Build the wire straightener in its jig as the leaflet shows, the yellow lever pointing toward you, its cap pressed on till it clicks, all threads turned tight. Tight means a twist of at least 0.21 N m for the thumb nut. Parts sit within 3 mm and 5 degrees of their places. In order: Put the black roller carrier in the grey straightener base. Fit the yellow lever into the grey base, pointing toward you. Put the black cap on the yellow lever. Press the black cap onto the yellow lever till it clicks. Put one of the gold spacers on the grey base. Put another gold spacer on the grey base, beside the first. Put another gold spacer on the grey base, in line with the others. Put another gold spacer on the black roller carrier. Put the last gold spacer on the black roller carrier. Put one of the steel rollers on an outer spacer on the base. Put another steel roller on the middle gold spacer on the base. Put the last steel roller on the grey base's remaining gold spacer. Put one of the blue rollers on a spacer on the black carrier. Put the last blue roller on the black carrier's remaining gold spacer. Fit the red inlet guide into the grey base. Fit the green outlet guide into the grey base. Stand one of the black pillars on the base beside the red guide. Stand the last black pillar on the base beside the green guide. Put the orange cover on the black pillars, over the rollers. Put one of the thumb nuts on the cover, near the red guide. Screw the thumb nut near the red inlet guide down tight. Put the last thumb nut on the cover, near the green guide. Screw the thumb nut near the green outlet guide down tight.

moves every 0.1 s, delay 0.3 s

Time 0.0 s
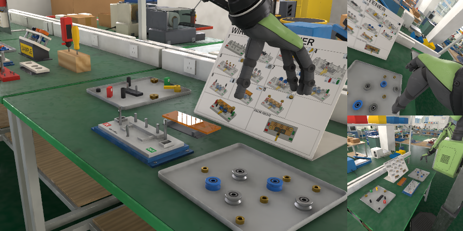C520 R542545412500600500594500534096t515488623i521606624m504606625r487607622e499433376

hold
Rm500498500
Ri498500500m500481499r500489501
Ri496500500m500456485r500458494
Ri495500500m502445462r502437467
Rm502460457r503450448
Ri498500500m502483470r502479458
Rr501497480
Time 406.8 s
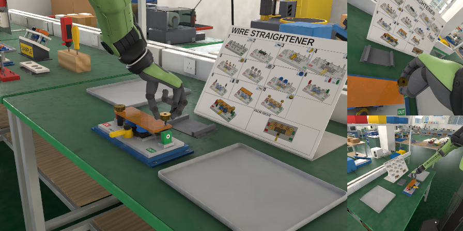C520 R496579473501600500597500523022t515528624i524565625m507564624r490543556e468486408

R500498500500498500500t502513497i498490497m500497499
R500495500500496500500t502512497
R499493500500495500500
R499494500500496500500i499491498
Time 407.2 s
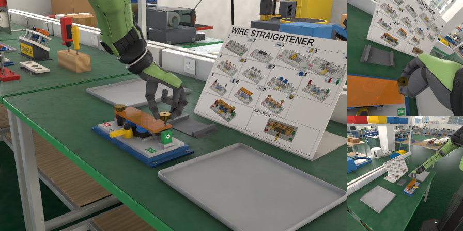C520 R496579473500600500597500524022t515528624i524565625m507564624r490543556e468486408

R499496500500497500500
hold
hold
hold
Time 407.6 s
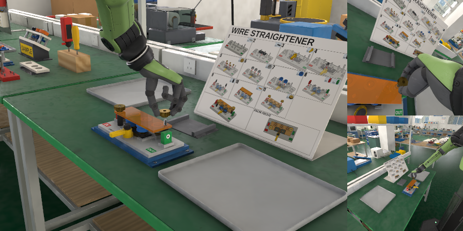C520 R496577473501600500596499530022t515528624i524566626m506564624r490543556e470483407

R500500499501503500500
R500500499501507500500
R500501499501511499500
R500501499502512499500
R500502499501511499500
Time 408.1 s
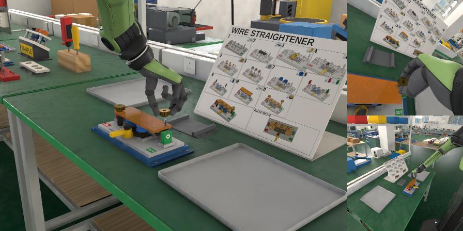C520 R496577473500600501596499528022t515528624i524565626m506564624r490543556e470482407

R500504500500508500500
R499505501500506500500
R499505500500505500500
R500505500500505500500
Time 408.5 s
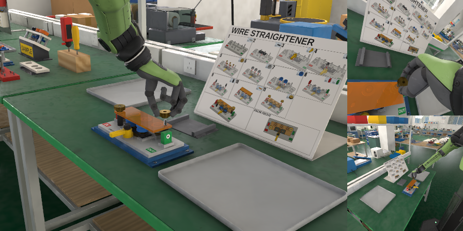C520 R496578473502600502599498512022t515528624i524565626m506564624r490543556e468486408

R500505500500505500500
R499504500t502514497i498489497
R499502500500502500500t501512497i498490497m500498500
Rt501513496i498489496m500497499
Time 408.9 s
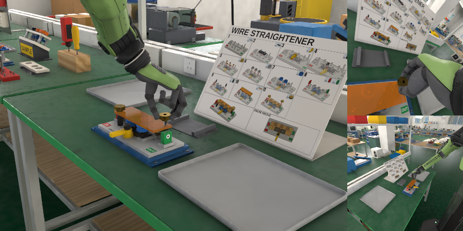C520 R496580473502600502600498505022t515528624i524566626m507564624r490543556e465490409

Rt501512497i498490497m500497499
Rt502511497
R499499500500503500500t502513497i498489497m500496499
R499499500500510499500t502511497m500497499
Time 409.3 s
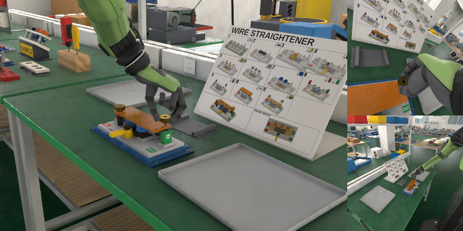C520 R496581473502600502600498502022t515529624i524566625m506565625r490543556e464492409

R498500500500516498500
R498500500500518498500i499490497
R498500501500518498500t501512497i499489497m500496499
R498500500500518498500t501514497i499488497
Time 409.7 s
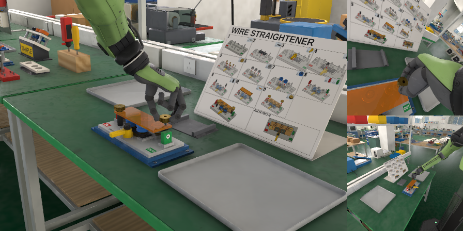C520 R496581473502600502600498496022t515528624i523566626m506565625r490543556e463493410

R498499500500514498500t501515496i498487496m500495498
R499499500500507499500t502516496m500494498
hold
R499499500
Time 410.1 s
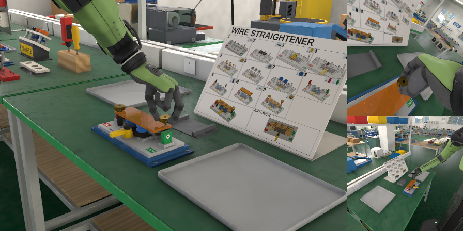C520 R496581473506600501594494467022t515529624i525566626m506565625r490543556e459499415

R499499500500500500500t502514496m500495498
Rt501507498i499494498m500498499
Rt500501500i500500501m500499500
R499498500t500499500i500502500m500501500
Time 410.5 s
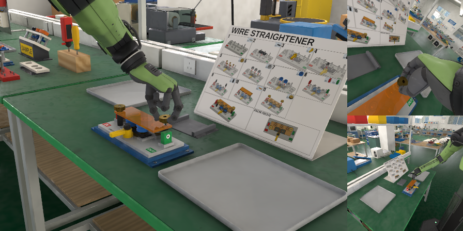C520 R496581473507600501593494464021t515529624i524566626m507565625r490543556e459501416

Rt500497500i500502500m500503500
Rt500496500i500503499m500504500
Rt500492500i500507500m500508500r500499502
Rt500492500i499507500m500507500r500498506
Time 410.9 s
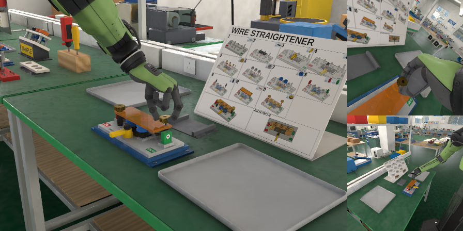C520 R496580473507600501593494464025t515527625i525568626m507566625r490543556e459501416

Rt500495500i499504500r501497507
R500500500r500498506
R500500501500499500500r500500504
R502502502499492501500r500500503
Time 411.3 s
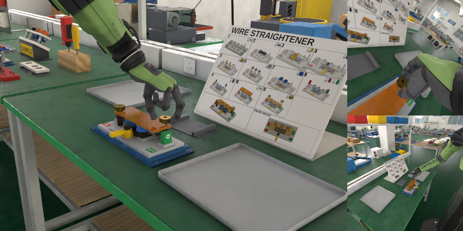C520 R496580473507600501593494464038t515520625i524574626m507573625r490542558e459501416

R503503503498486502500
R502502502499483502500r500500501
R500500502500483502500
R500499505500485502500
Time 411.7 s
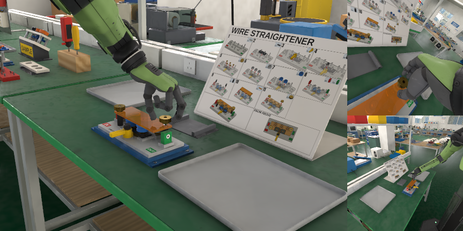C520 R496581474506600500595494468042t515518625i524575626m507575625r490540565e459500416

R500499508500488501500
R499499510500490501500
R497499511500491501500
R490500512500495502500
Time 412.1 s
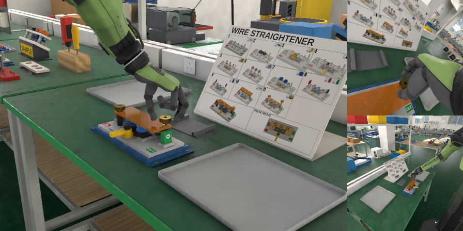C520 R497581475503600500600497493042t515518625i524575626m507575625r490540566e462496413

R485500509500500502500
R487500492
R494500475
R501501463499500500500
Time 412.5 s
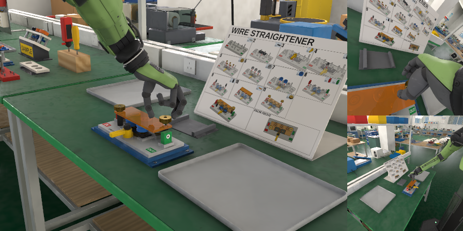C520 R494581480501600500600499503042t515518625i524575626m507575625r490540566e462497413

R504501462
R509501480500500499500m498490498
R512500505501499498500i499493499m499498500
R508500527i500498500
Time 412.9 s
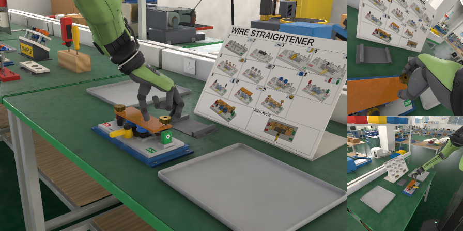C520 R493581471500600500600500503047t515518625i525582626m507579626r490540566e463493409

R500501536m500501500
R491500530499501501500
R485499515499502502500
R487499491
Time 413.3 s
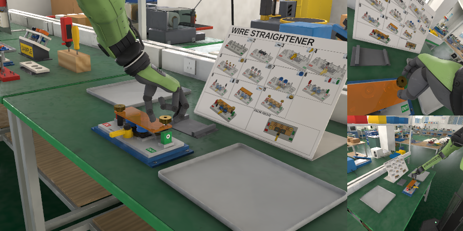C520 R496581475502600501600498504041t515518625i524575626m506575625r490540566e464492409

R494499473
R502501462
R505502462
R509501480500500499500m499490499
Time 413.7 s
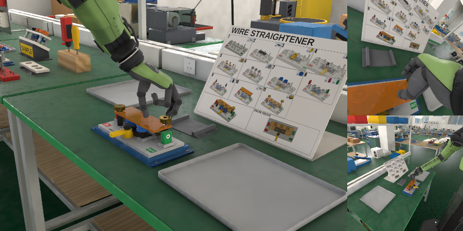C520 R491581479500600501600500502044t515518625i524575626m508580626r490540566e460498413

R511499505501498498500i498493499m500498500
R508500527i499499499
R501501536m500502500
R491500530499502501500i500501500m500501500
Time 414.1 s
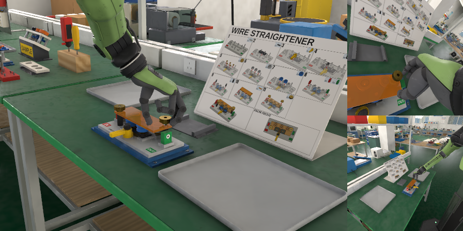C520 R494581468500600500600500503042t515518625i524576626m506575625r490540566e464489406

R484499515499502502500
R487499491
R495499473
R502501462
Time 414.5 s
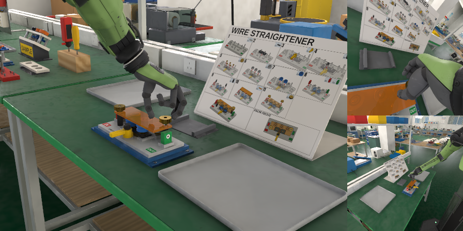C520 R494581480500600500600500503042t515518625i523575625m506575625r490540566e461497413

R504502463m498491499
R509501480500500499500m499490499
R512500505501499498500i499493500m500498500
R508500527i500498500
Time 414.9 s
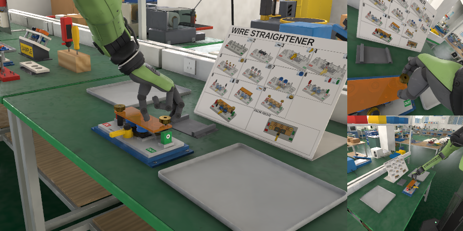C520 R493581471500600500600500503047t515519625i525582626m507579626r490540566e463493409

R500501536m500502500
R491500530499501501500i500501500m500501500
R485499514499502502500
R487498491
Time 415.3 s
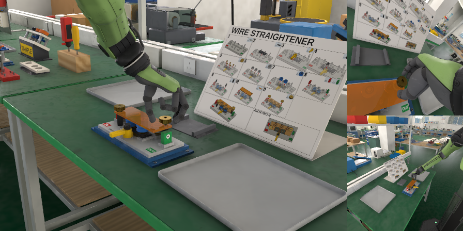C520 R496581472501600501600498504041t515518625i524575625m506574625r490540566e464492409

R495499473
R502501463
R504502463m497491498
R509501481500500499500i498495500m498490498
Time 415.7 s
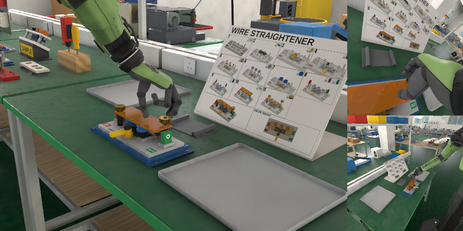C520 R491581479500600501600500502044t515519625i524575625m508580626r490540566e460498413

R512500505501499498500i499493500m500498500
R509500527i500498500
R500501535
R491500530499501501500m500501500
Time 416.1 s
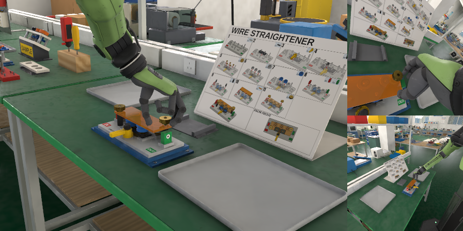C520 R495581468501600501600499503041t515518625i523576626m506574625r490540566e464490407

R485499515499501502500
R487498491
R494499472
R501501463
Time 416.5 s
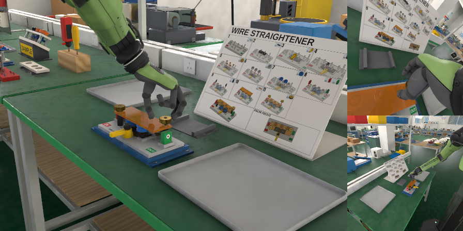C520 R494582480500600500600500502041t515518625i524575626m506575625r490540566e461497413

R504502463m497491499
R509501481500500499500m499490498
R512500505501499498500i498492499m500497499
R509500527i500498500m501500500
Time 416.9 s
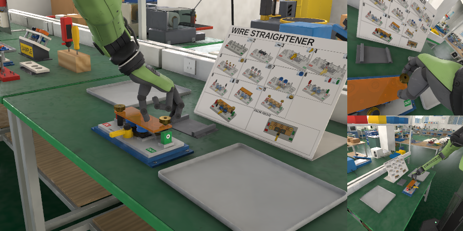C520 R493581471500600500600500503047t515519625i526582626m507579626r490540566e463493409

R500501535i500501500
R491500530499501501500i500501500
R485499518499502502500m500501500
R488498507
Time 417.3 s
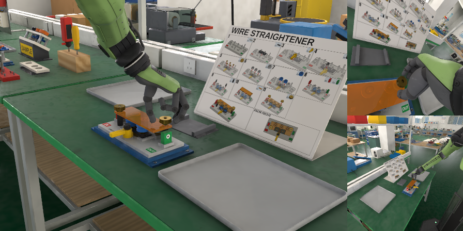C520 R496581475501600501600499504041t515518625i524574625m507574625r490540566e464492409

hold
hold
hold
hold
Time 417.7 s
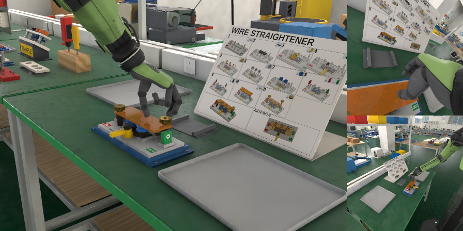C520 R492581481500600500600500502041t515519625i524575625m507575625r490540566e460499415

R499500498
R498500485
R499500472
R502500463m499499500
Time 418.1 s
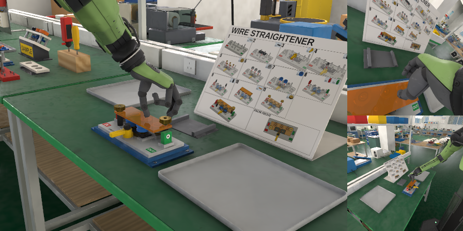C520 R492581481500600500600500502042t515519625i524575625m507575625r490540566e460499415

R504501462
R508501479500500499500m498490499
R512500503501499498500i498493500m500497500
R509500525500499498500i500498500m500500499
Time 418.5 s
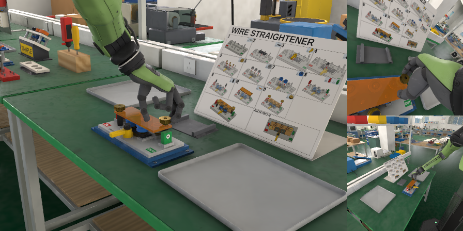C520 R493581472500600500600500503047t515519625i525582626m507579626r490540566e462493409

R501501536m500501500
R491500531499501501500m500501500
R485499517500502502500i500501500
R487499493
